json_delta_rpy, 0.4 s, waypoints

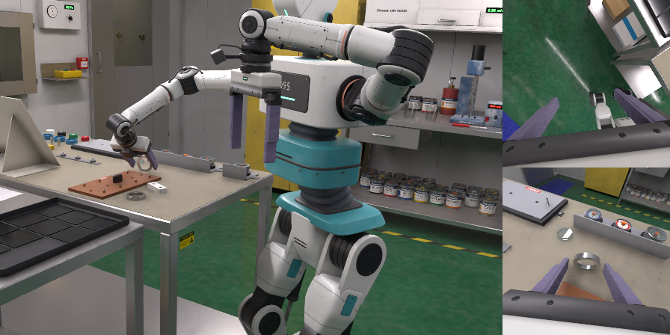R 318 -618 29, -52 -52 -68, -71 71 0, 80. L 382 219 271, 0 0 -100, 0 -100 0, 128. Base. Camera 952 1119 512, -52 -82 -25, -85 52 5

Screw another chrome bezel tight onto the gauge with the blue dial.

{"right": {"position": {"x": 0.2, "y": 0.0, "z": -0.1}, "rotation": {"roll": 0.0, "pitch": 0.0, "yaw": 0.1}, "grip": 0.38}}
